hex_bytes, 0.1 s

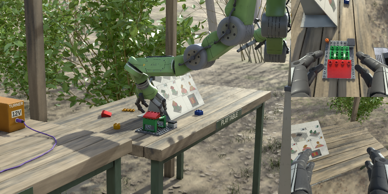R 536 246 2428, -51 58 63, 77 -1 64, 126, tips 18 -74 147, 18 74 147, -18 74 147, -18 -74 147. L 37 482 1986, 31 82 48, 84 0 -54, 78, tips 18 47 147, 18 -47 147, -18 -47 146, -18 48 147. Base. Camera 585, 0 21 98, 100 0 0

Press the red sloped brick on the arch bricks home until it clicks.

8008008008008008000008008008008008008008008008008008008008088017B78008008007318007AE80180084C8008008448008007C3800800800800
